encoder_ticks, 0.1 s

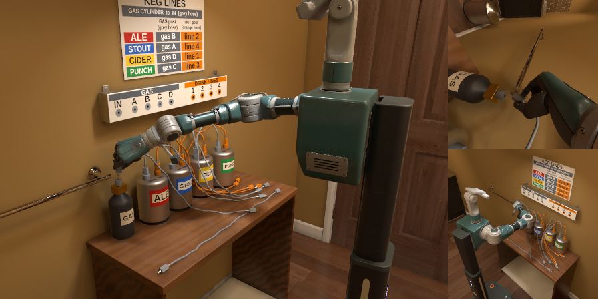R joints 81 12 -92 70 44 -31 -18, 732 125 273, 77 -10 -63, 13 99 0, 3, tips 23 35 124, 16 60 124, 6 45 62, -10 43 56, -22 42 51. Torso joints 785. Base. Camera -152 961 727, 46 -83 -32, -87 -49 1
2969,2189,997,2849,2550,1695,1847,3,23,35,124,16,60,124,6,45,62,-10,43,56,-22,42,51,785,0,0,2048

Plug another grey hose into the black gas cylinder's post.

2970,2186,994,2849,2543,1688,1846,0,22,72,103,23,25,104,6,46,62,-11,43,56,-22,42,51,785,0,0,2048
